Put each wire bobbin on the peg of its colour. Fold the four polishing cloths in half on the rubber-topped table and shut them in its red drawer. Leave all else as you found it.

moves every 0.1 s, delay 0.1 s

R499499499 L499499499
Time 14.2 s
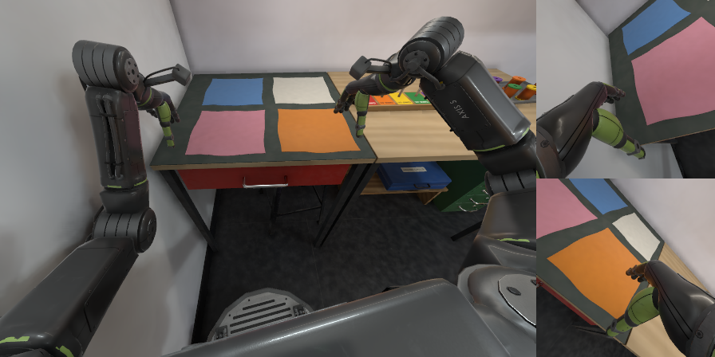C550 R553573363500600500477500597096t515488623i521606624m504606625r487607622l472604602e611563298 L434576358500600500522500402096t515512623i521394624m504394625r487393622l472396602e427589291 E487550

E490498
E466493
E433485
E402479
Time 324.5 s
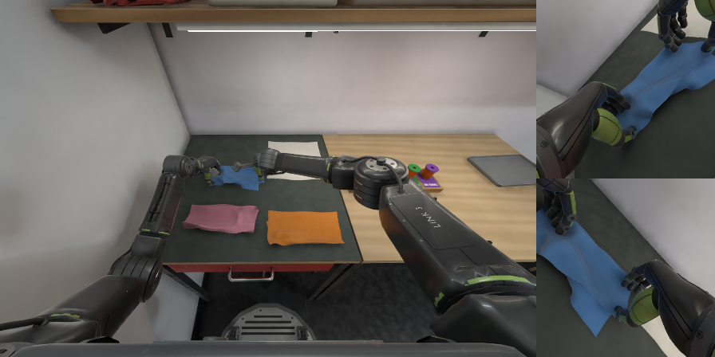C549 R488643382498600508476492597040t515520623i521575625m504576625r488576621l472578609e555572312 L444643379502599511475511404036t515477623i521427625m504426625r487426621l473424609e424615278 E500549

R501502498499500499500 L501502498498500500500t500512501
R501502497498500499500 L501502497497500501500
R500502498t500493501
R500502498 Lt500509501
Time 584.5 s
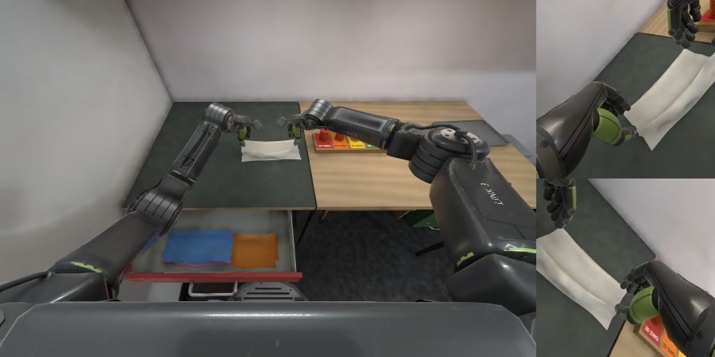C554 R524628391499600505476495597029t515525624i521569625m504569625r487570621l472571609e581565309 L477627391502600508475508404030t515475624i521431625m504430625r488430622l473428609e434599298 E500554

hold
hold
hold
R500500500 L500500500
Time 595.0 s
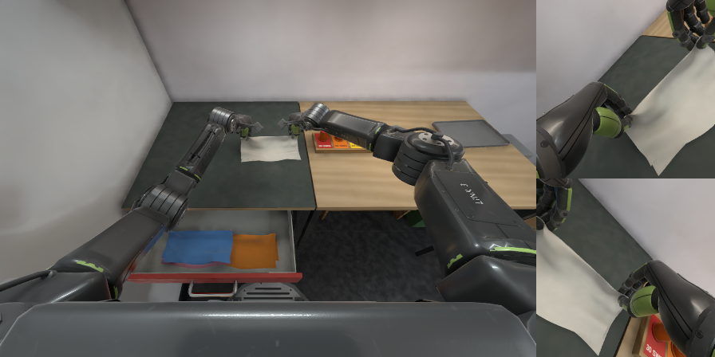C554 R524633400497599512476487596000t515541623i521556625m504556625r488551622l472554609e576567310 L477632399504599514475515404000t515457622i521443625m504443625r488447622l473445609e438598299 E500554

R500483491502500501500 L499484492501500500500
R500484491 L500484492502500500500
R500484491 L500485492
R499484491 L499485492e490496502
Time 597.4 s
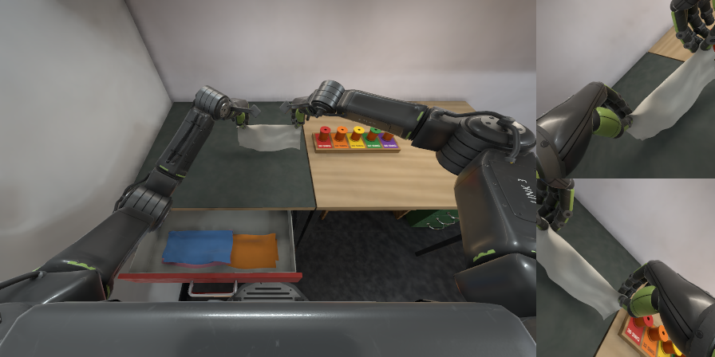C554 R524609388497599514476485596000t515541623i521555625m504556625r488551622l472554609e589556306 L477609389505598519475519405000t515457622i521443625m504443625r488447622l473445609e428596298 E500554

B465511501
B455514501
B448517501
B443519500
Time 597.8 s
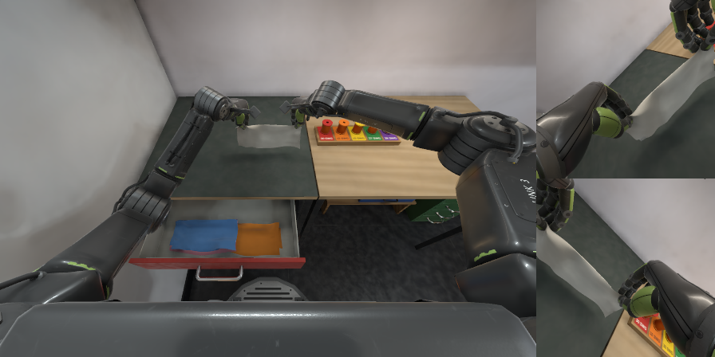C555 R524609387496599514476485596000t515541623i521555625m504556625r488551622l472554609e589556305 L477608388505598519475520405000t515457622i521443625m504443625r488447622l473445609e428597296 E500554

B441520501
B442519501
B445518501
B450516501
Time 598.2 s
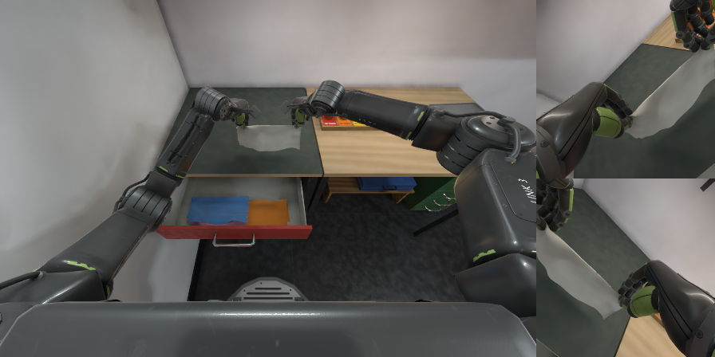C554 R524609389497599514476485596000t515541623i521555625m504556625r488551622l472554609e589556307 L477608389505598519475520405000t515457622i521443625m504443625r488447622l473445609e429597299 E500554

B458514500
B468510500
B480507500
B492503500
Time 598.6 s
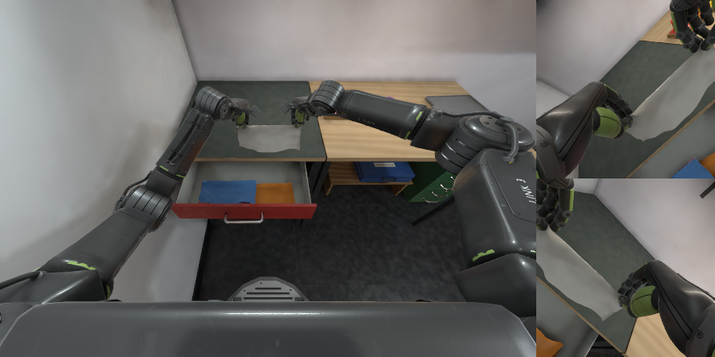C554 R524609390497599515476485596000t515541623i521555625m504556625r488551622l472554609e589557309 L478608390505598520475520405000t515457622i521443625m504443625r488447622l473445609e429597300 E500554

hold
hold
hold
hold
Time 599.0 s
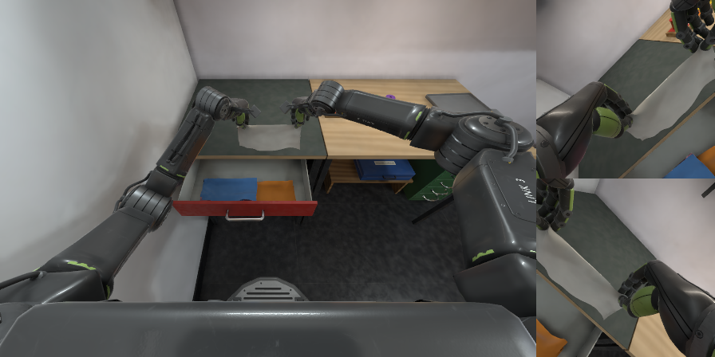C554 R524610389497599514476485596000t515541623i521555625m504556625r488551622l472554609e589557307 L477609390505598519475520405000t515457622i521443625m504443625r488447622l473445609e429597299 E500554

hold
hold
hold
hold
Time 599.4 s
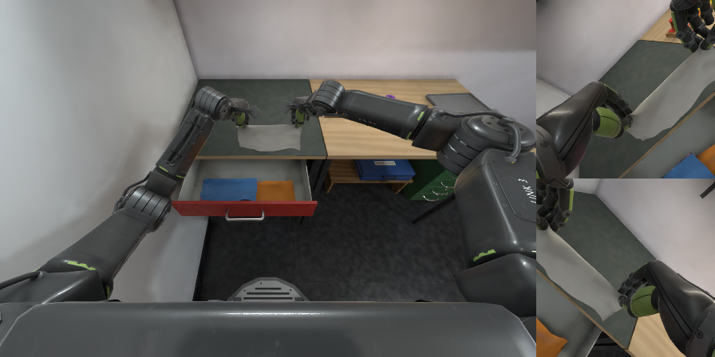C554 R524609389497599514477485596000t515541623i521555625m504556625r488551622l472554609e589556307 L477608389505598520475520405000t515457622i521443625m504443625r488447622l473445609e428597299 E500554

hold
hold
hold
hold
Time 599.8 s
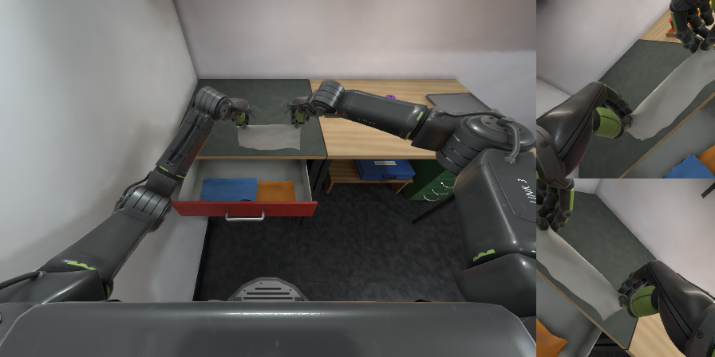C554 R524609388497599514476485596000t515542623i521555625m504556625r488551622l472554609e589556307 L477609389505598519475520405000t515457622i521443625m504443625r488447622l473445609e428597298 E500554

hold
hold
hold
hold
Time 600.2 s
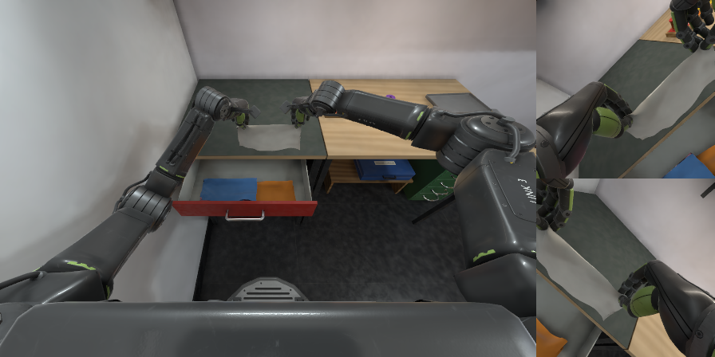C554 R524609389497599514476485596000t515542622i521555625m504556625r488551622l472554609e589556307 L477609389505598519475520405000t515457622i521443625m504443625r488447622l473445609e428597298 E500554

hold
hold
hold
hold
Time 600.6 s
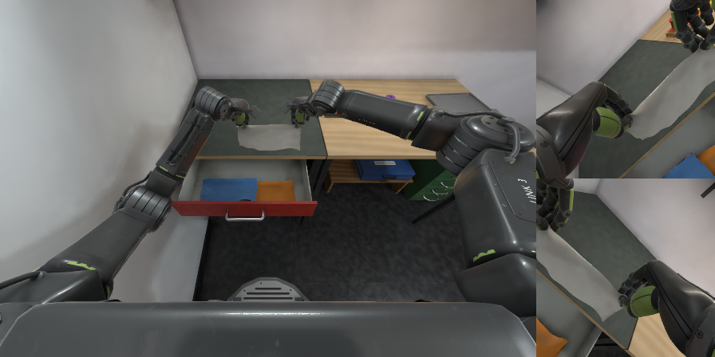C554 R524609389497599514476485596000t515542622i521555625m504556625r488551622l472554609e589556307 L477609389505598519475520405000t515457622i521443625m504443625r488447622l473445609e428597298 E500554

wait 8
R500499497 L499499497
R499500494 L499499494
R499502489499500500500 L499500489
R499503484498500499500 L499501484
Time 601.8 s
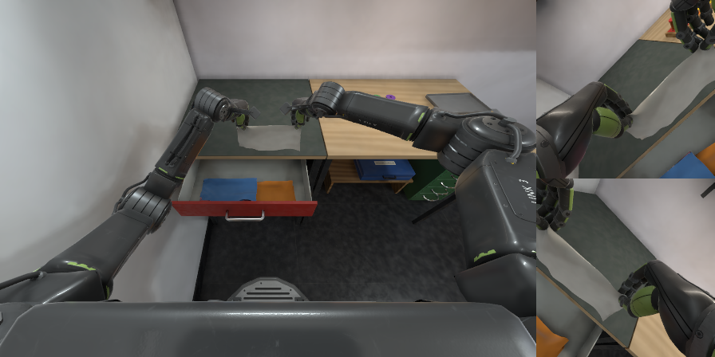C554 R524610387497599514476485596000t515542622i521555625m504556625r488551622l472554609e589556306 L477609387505598520475520405000t515457622i521443625m504443625r488447622l473445609e428597298 E500554

R499504481497500499500 L498501481
R498505480497500499500 L498501479
R498507479497500499500 L498502478
R498508478497500500500 L498504478
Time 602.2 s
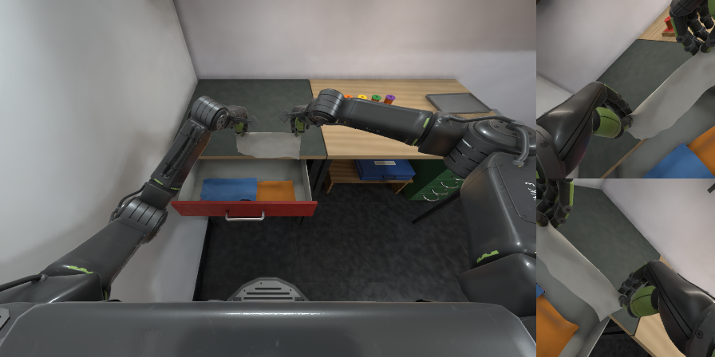C554 R523612379498599510476490597000t515542622i521555625m504556625r488551622l472554609e592557305 L477610379505598520475520405000t515457622i521443625m504443625r488447622l473445609e425601294 E500554

R499510478497500500500 L499508478499501500500
R499512478497500499500 L499512478
R498515477497500499500 L499514477
R499516477497500499500 L499515477
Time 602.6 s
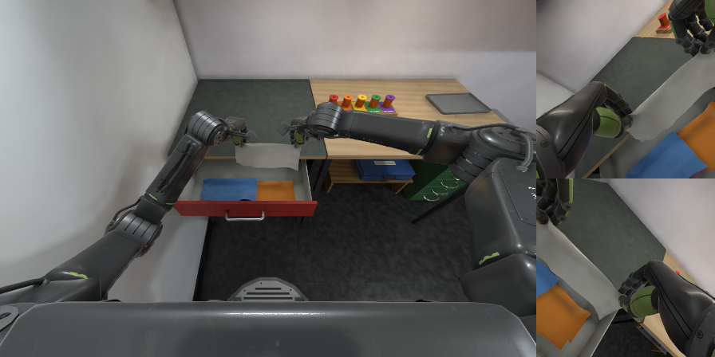C554 R523617369499600506476494597000t515542622i521555625m504556625r488551622l472554609e595559303 L476614370505598519475520405000t515457622i521443625m504443625r488447622l473445609e421606288 E500554

R499516478 L499516478
R499515479498500499500 L499516479
R499514482 L499515481499500501500
R499514484498500500500 L499514483
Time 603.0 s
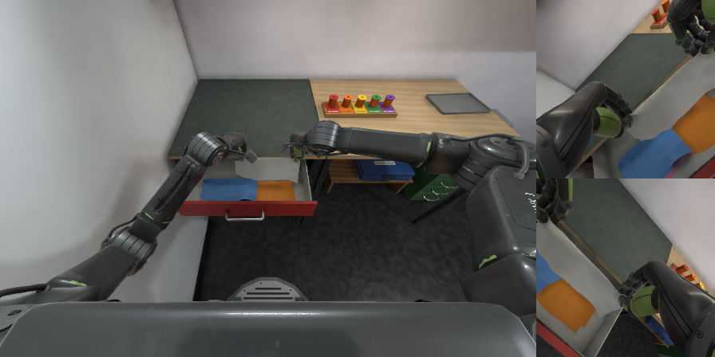C554 R522624361500600503476497597000t515542622i521555625m504556625r488551622l472554609e597562302 L476621362505598519475520405000t515457622i521443625m504443625r488447622l473445609e418611279 E500554

R499514486498500500500 L499514485499500500500
R500514486 L500514486498500500500
R500514487499500499500 L500513487
R499514487 L500513487498500501500
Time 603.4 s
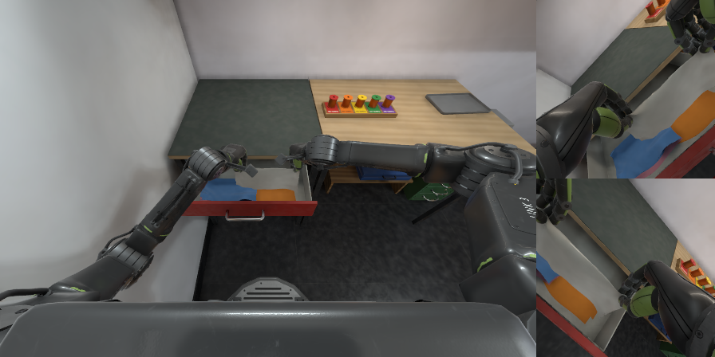C554 R522631354500600500476500597000t515542622i521555625m504556625r488551622l472554609e598566300 L475628355505598517475517405000t515457622i521443625m504443625r488447622l473445609e417614273 E500554

R499513487499500500500 L499513487
R499513487498500500500 L499513488498500500500
R499512489 L500512489497500501500
R499511490 L500512490497500501500
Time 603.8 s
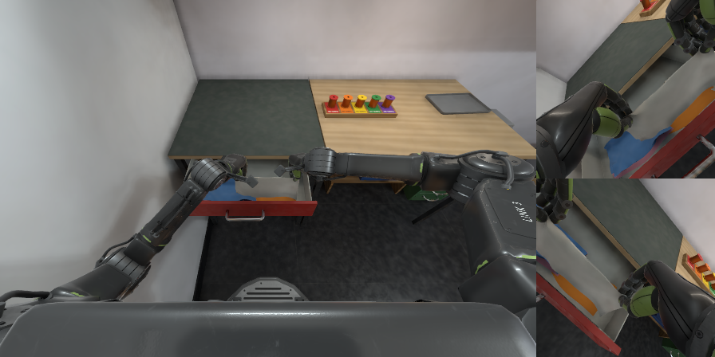C554 R522638349500600498476502597000t515542622i521555625m504556625r488551622l472554609e598569299 L475635349504599514475514404000t515457622i521443625m504443625r488447622l473445609e416616269 E500554

R500511491 L500511492497500501500
R500511491 L499511492496500501500
R500511493 L500511492496500501500
R500511493499500500500 L500510494497500501500
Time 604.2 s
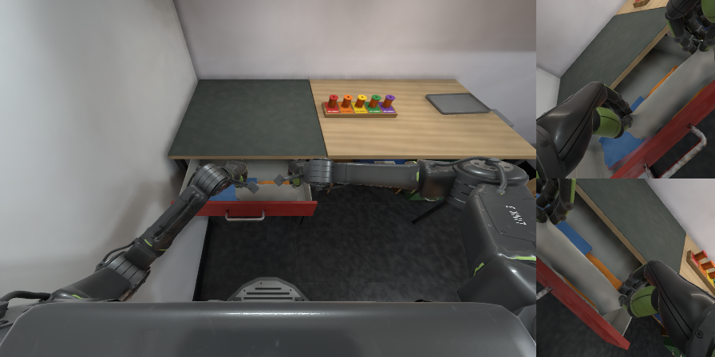C554 R522643345500600498476502597000t515542622i521555625m504556625r488551622l472554609e598572298 L475640346502600508474508404000t515457622i521443625m504443625r488447622l473445609e416617267 E500554

R500510496 L500510497498500501500
R500511499 L500510499498500500500
R500511502 L500510502
R500510504 L500510505499500500500
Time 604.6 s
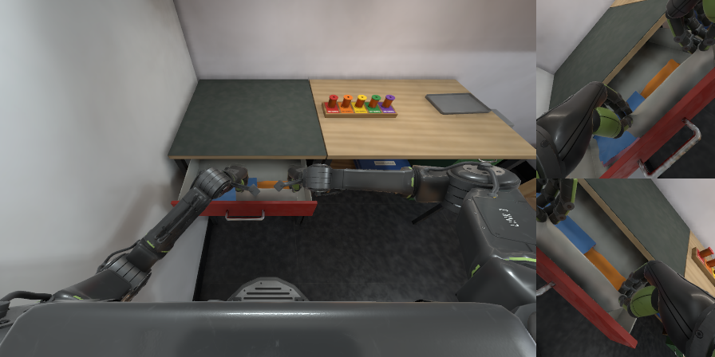C554 R522649344500600497476503597000t515542622i521555625m504556625r488551622l472554609e597575297 L475645345501600505474505403000t515457622i521443625m504443625r488447622l473445609e416618266 E500554

R500512508 L500512508i500506498
R500514511 L500513510501500500500
R500514512 L500514512
R500513513 L499514513502500500500
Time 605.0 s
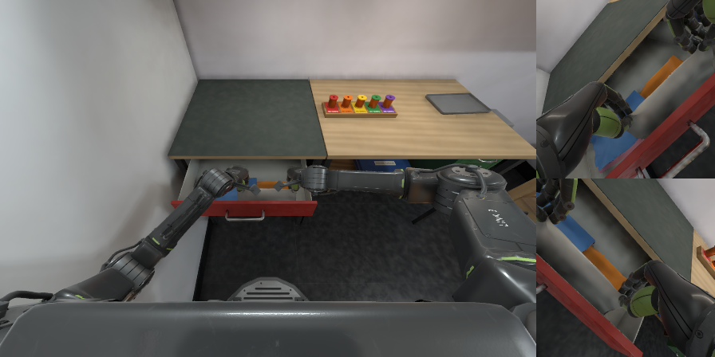C554 R522655349500600497476503597000t515542622i521555625m504556625r488551622l472554609e595578298 L475651349501600504474505403000t515457623i521443625m504443625r488447622l473445609e418618266 E500554

R500512513 L499513513
R500511512 L500512512502500499500
R500510512 L500510512502500499500
R500510512501500500500 L500509511502500499500
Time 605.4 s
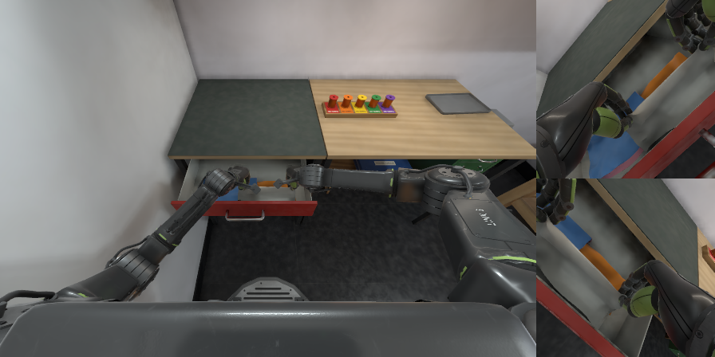C554 R522661355500600497476503597000t515542622i521555625m504556625r488551622l472554609e591580299 L475658355502600507474507404000t515457623i521443625m504443625r488447622l473445609e420618268 E500554

R500510512 L500509511502500499500
R500509511501500500500 L499510511502500500500
R501508511 L499509511502500500500
R500507510501500500500 L500507511502500499500
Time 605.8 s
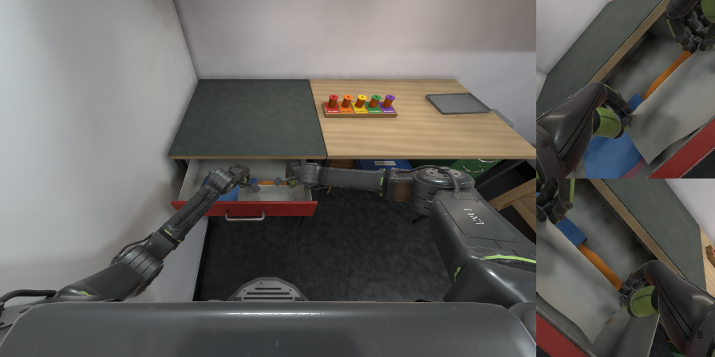C554 R522665360500600498476502597000t515542622i521555625m504556625r488551622l472554609e587582300 L475662361502600509474509404000t515457623i521443625m504443625r488447622l473445609e422618270 E500554

R500506510502500500500 L500506510503500499500e503497507
R500506510 L500506510
R500505510 L499506509502499500500
R501505508501500500500 L500504508
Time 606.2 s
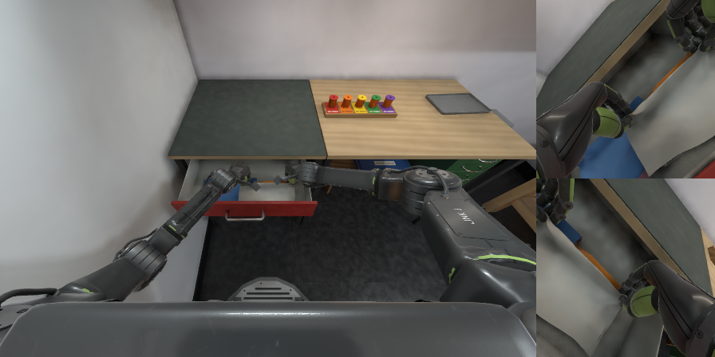C554 R522669365500600499476501597000t515542622i521555625m504556625r488551622l472554609e583584301 L475666366503599512474512404000t515457623i521443625m504443625r488447622l473445609e424617273 E500554

R500503505 L500502505501500500500
R500501502 L500501502
L500500500
hold
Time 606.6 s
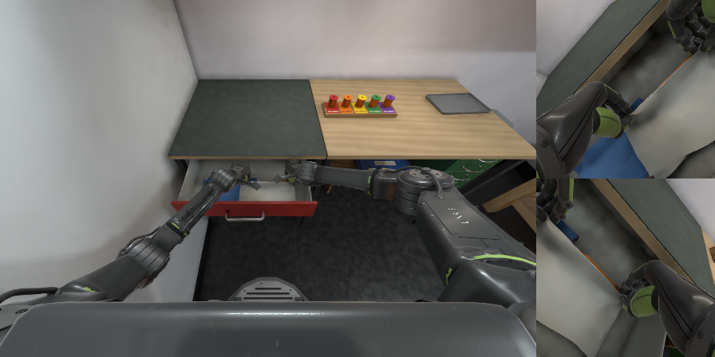C554 R522670368500600500476500597000t515542622i521555625m504556625r488551622l472554609e581585302 L475667368503599513474513404000t515457623i521443625m504443625r488447622l473445609e425617274 E500554

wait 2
R500499500
L500500500
R500500500501500500500 L500501500
R500502501 L500501501
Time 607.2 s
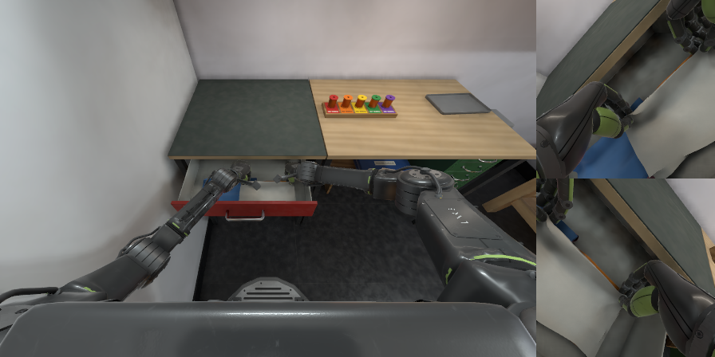C554 R522671368500600500476500597000t515542622i521555625m504556625r488551622l472554609e581585302 L475667368503599513474513404000t515457623i521443625m504443625r488447622l473445609e426617274 E500554

R500503501501500500500 L500502502
R500502501502500501500 L500502502
R500502501 L500502501
R501502501 L500502501
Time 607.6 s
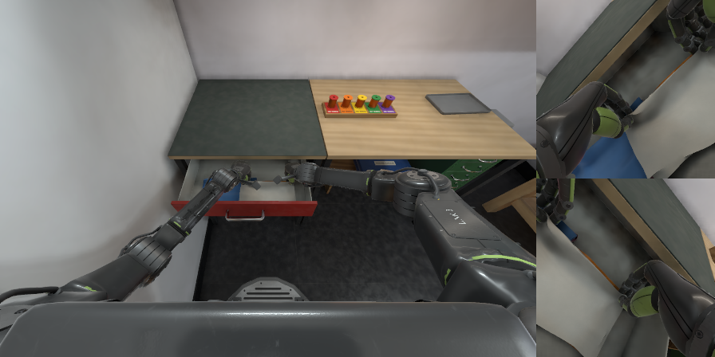C554 R522672369500600501476499597000t515542622i521555625m504556625r488551622l472554609e580586301 L475669369503599513474513404000t515457623i521443625m504443625r488447622l473445609e426617275 E500554

R500501501501500500500
L500499500
hold
hold
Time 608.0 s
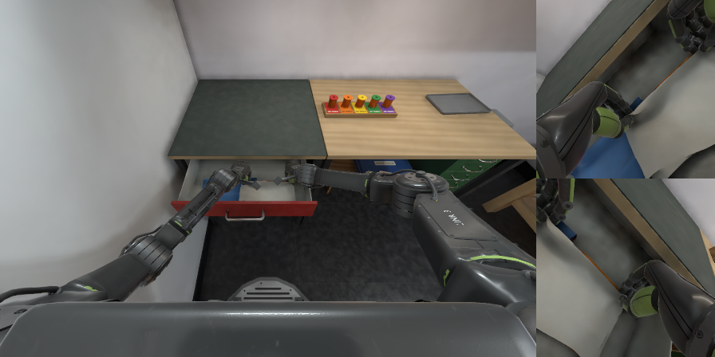C554 R522673369499600503476497597000t515542622i521555625m504556625r488551622l472554609e580587301 L475670370503599513474513404000t515457623i521443625m504443625r488447622l473445609e427617275 E500554

hold
hold
hold
R501499499
hold
hold
Rm500497499
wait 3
Rt502508498r500501500 Lt501493497
Rt501502500i500498499m500499500r500503500l500503500 Lt500499500i500503500m500501500r500498500l499498500
R500499500t500493501i500504500m500504500r500508500l500507500 L499500499t500508501i500497500m500496500r500492500l500493500
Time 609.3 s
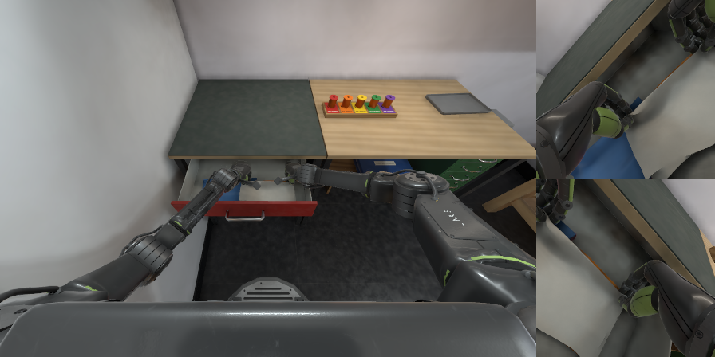C554 R522673369499600503476497597000t515542623i521555625m504556625r488552622l472554609e580587301 L475670370503599513474513404000t515457622i521443625m504443625r488447622l473445609e427617275 E500554

Rt500490502i500506500m500505500l499508500 Lt500510502i500496501m500495501
R500499499t500489501i500506500m500505500r500508500l500507500 Lt499511501i500495500m500495500r500493500l500493500
Rt500495501 Lt500505501m500498500r500497500
Ri500501500 Li500499500
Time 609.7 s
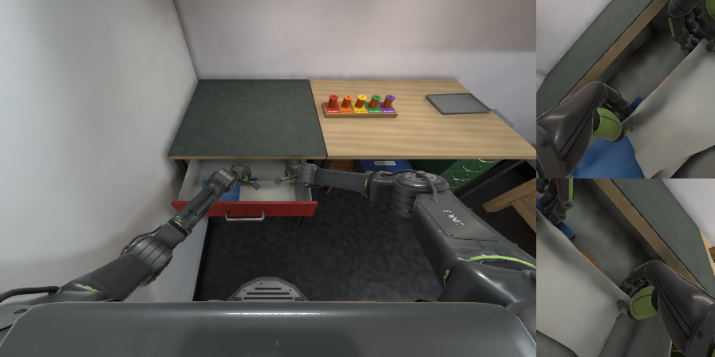C554 R522673370499600503476497597014t515532624i521561625m504561625r488560622l472562609e580587301 L475670370503599513474513404014t515468624i521439625m504439625r488439622l473437609e427617275 E500554

hold
Rt500499500i500501500m500502500r500501500l500502500 Lt500501500i500499500m500499500r500499500l500499500
Rr500501500 Li500499500
Rt500497500i500503500m500503500r500503500l500503500 Lt500503500i500498500m500497500r500497500l500498500
Rt500498500r500502500 Lt500502500i500498500l500498500
Rt500497500i500503500m500503500r500503500l500503500 Lt500503500i500497500m500497500r500497500l500497500
R500498499m500502500 L500498499
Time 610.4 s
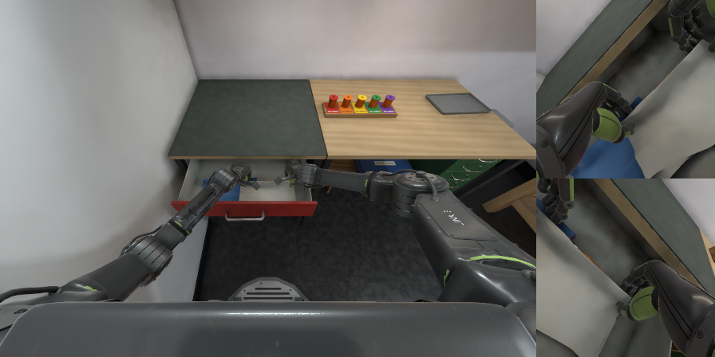C554 R522673370499600503476497597019t515530624i521564625m504564625r488564622l472566609e580587301 L475670370503599513474513404019t515470624i521437625m504436625r488436622l473434609e427617275 E500554

R500495499r500502500l500502500 L500495499t500502500i500498500m500498500r500498500l500498500
R500492499 L500492499
R499490498499500500500t500499500i500501500m500501500r500501500l500501500 L500490499t500501500i500499500l500499500
R499488498 L500489499
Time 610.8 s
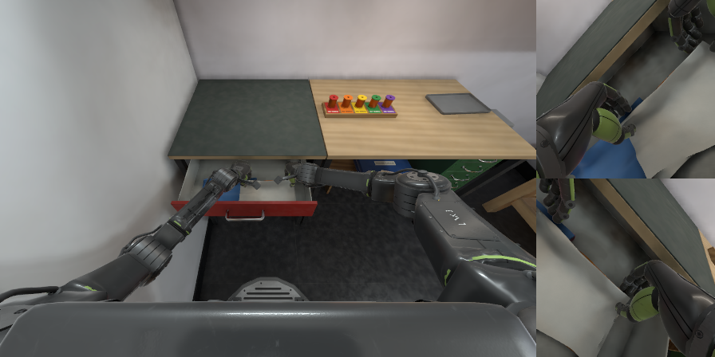C554 R523672370499600503476497597023t515528624i521566625m504566625r488567622l472568609e580586301 L475668370503599513474513404024t515472624i521434625m504434625r488433622l473432609e426617275 E500554

R500486498t500499500r500501500l500501500 L500487498501500500500t500501500i500499500m500499500r500499500l500499500
R500485497 L500485498
R500483497499500499500t500499500i500501500 L500485497
R500483497 L500484497501500499500
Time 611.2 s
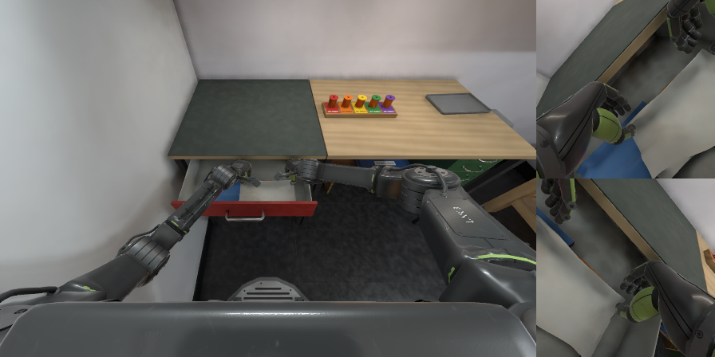C554 R522667369499600502476498597024t515527624i521567625m504567625r488567622l472569609e583583302 L475664369503599514474514404025t515473624i521433625m504433625r487433622l473431609e425616275 E500554

R500482497499500500500m500501500r500501500l500501500 L500483497t500501500i500499500m500499500l500499500
R500482496 L500483497
R499480497t501499500i500501500m500501500 L500481498501500500500t500501500r500499500
R499479498499500500500 L499480498502500500500
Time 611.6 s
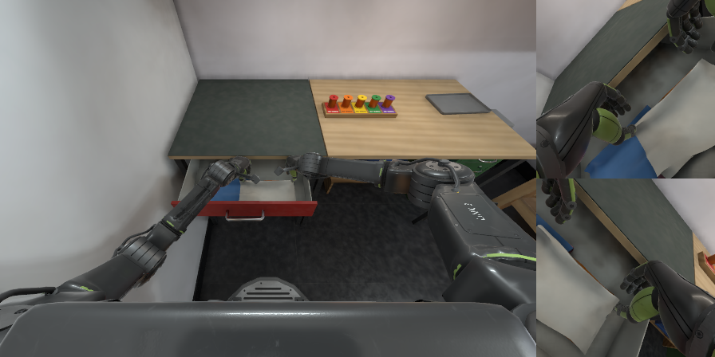C554 R523659368500600501476499597026t514527624i521567625m504568625r487568622l472570609e586578303 L476656368504599515475515405027t515474624i521432625m504432625r487432622l473430609e423616275 E500554

R500478499t500498500m500501500r500501500l500501500 L499480498t500501500i500499500m500499500r500499500l499499500
R500477498t500499500 L500479497501500499500
R500477498t500499500i500501500m500501500r500501500l500502500 L500478497502500499500t500501500i500499500r500499500l500499500
R500477499 L500479497502500500500l500499500
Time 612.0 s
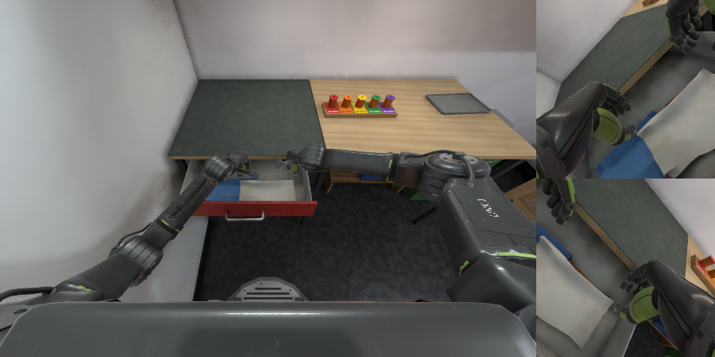C554 R522649367500600500476500597028t515525624i521568625m504569625r487569622l472571609e589573303 L475648368505598517475518405028t515475624i521431625m504431625r487431622l472429609e421615275 E500554

R500478500 L500481496502500500500
R499479500 L500482495503500499500
R500479501 L500484495503500499500
R500480501 L500484494503500499500
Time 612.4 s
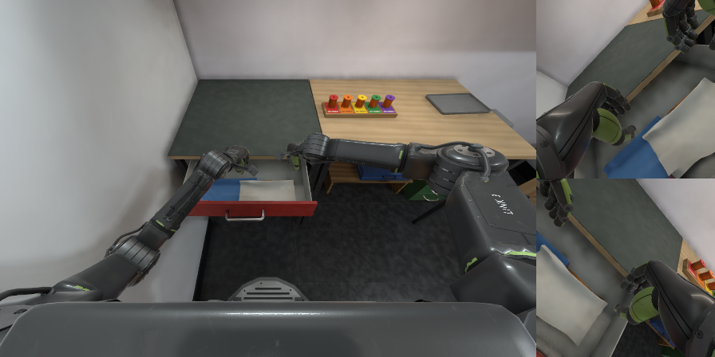C554 R522640368500600500476500597029t515525624i521569625m504569625r487570622l472572609e590568304 L475639367506598521475522406029t515475624i521431625m504431625r487430622l473428609e420615274 E500554

R500481501 L500485494503500499500e493498500
R499483501 L500486494503500499500e494498500
R499486501 L499489496
R500491500 L500493497501500500500
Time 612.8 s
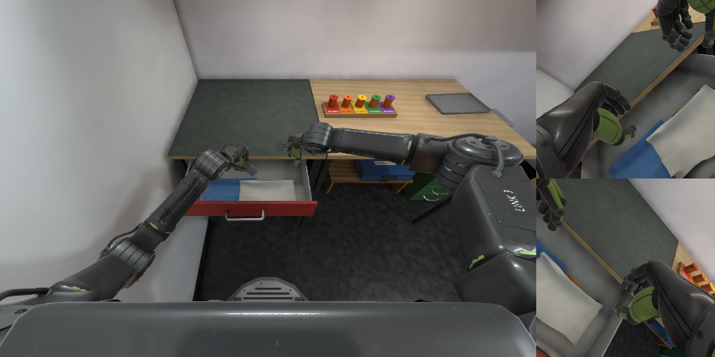C554 R522632369500600500476500597029t515525624i521569625m504569625r487570622l472572609e591564304 L475633365507596526476526407029t515475624i521431625m504431625r487430622l473428609e417614274 E500554

R500495500 L500496498
hold
R500499499
hold
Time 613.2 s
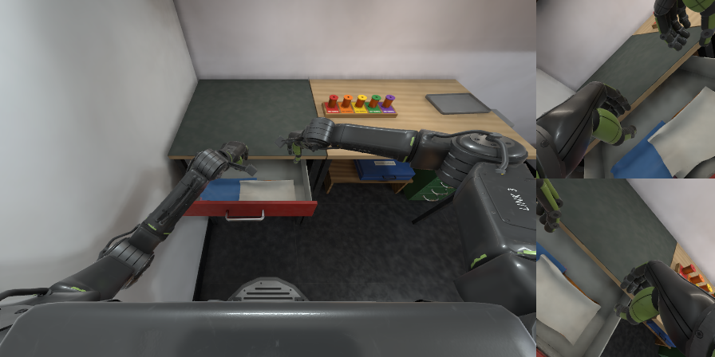C554 R522630369500600500476500597029t515525624i521569625m504569625r487570622l472572609e592563305 L475631364507596526476527407029t515475624i521431625m504431625r487430622l473428609e417614274 E500554

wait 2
L500499497501500500500
L501499493502500500500
L501500485503498499500
L501501478504497499500
L501501473505496499500
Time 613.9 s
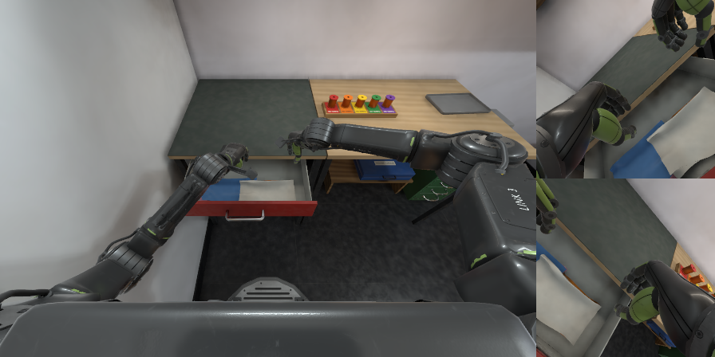C554 R522630369500600500476500597029t515525624i521569625m504569625r487570622l472572609e592563304 L476631361507595529477530407029t515475624i521431625m504431625r487430622l473428609e417616270 E500554

L501501471506496499500
L501502471506496499500
L501504471505496499500
L502505473505496499500
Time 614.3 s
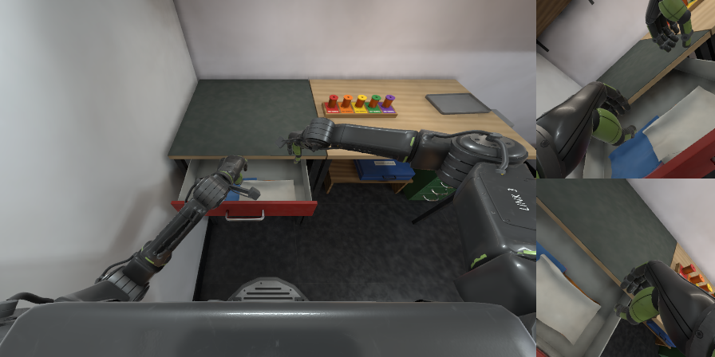C554 R522630369500600500476500597029t515525624i521569625m504569625r487570622l472572609e592563305 L476632350507592537483538409029t515475624i521431625m504431625r487430622l473428609e416621257 E500554

L502506474504496499500
L502507474504497500500
L502507475504497500500
L501507475504497500500e502502471
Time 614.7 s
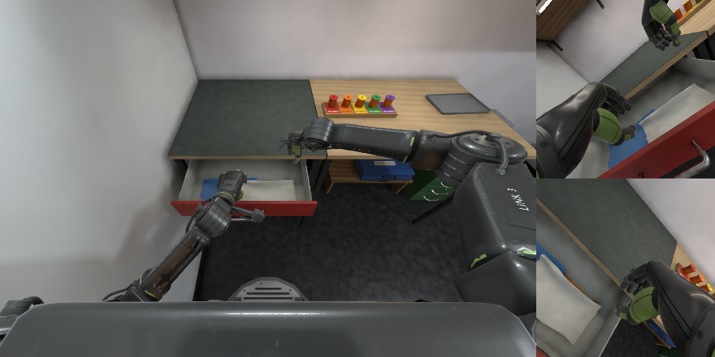C554 R522630369500600500476500597029t515525624i521569625m504569625r487570622l472572609e592563305 L477635338506590544489544411029t515475624i521431625m504431625r487430622l473428609e418624243 E500554

L501508475504497500500e501500471
L501509476504497500500
L501510478503497499500
L501511481503497499500
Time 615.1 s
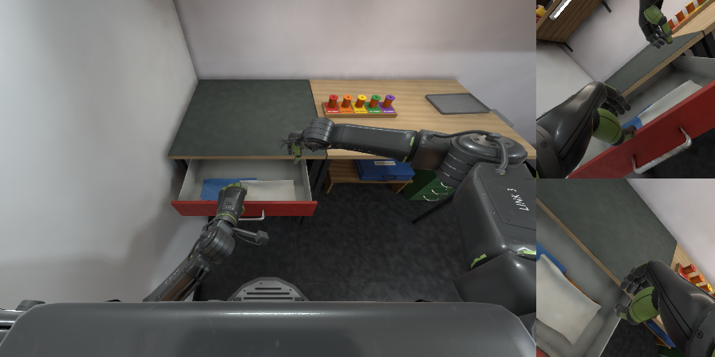C554 R522630369500600500476500597029t515525624i521569625m504569625r487570622l472572609e592563305 L477639328504587550493550414029t515475624i521431625m504431625r487430622l473428609e419624229 E500554

L501513485502497500500
L500514488502498500500
L500514489502498500500
L499515490501498500500
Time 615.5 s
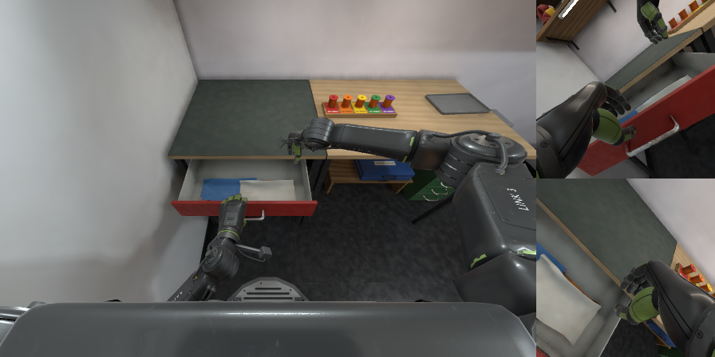C554 R522630369500600500476500597029t515525624i521569625m504569625r487570622l472572609e591563305 L477644321502585553497553415029t515475624i521431625m504431625r487430622l473428609e421623219 E500554

L499515491501498500500e503498490
L500515493e502499494
L500515496501499500500e502500496
L499515499
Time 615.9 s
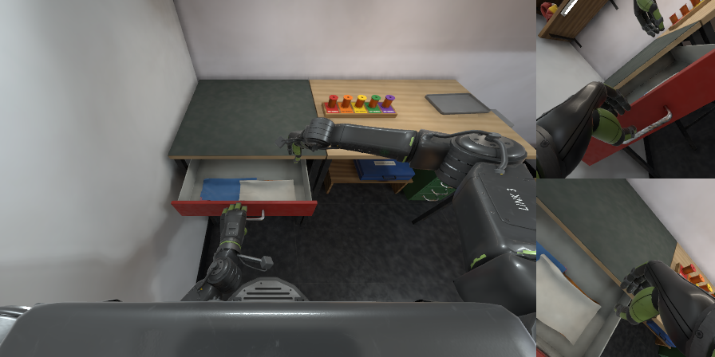C554 R522630369500600500476500597029t515525624i521569625m504569625r487570622l472572609e591563305 L477651318501584554499554416029t515475624i521431625m504431625r487430622l473428609e423622214 E500554

L499515501
L500514502
L500512504
L500511505
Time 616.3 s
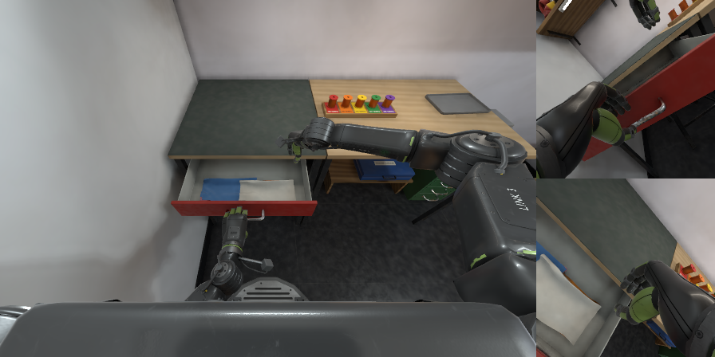C554 R522630369500600500476500597029t515525624i521569625m504569625r487570622l472572609e591563305 L477658318500584555499555416029t515475624i521431625m504431625r487430622l473428609e425623214 E500554

L500510505
L500510505
L500509505
L499507504
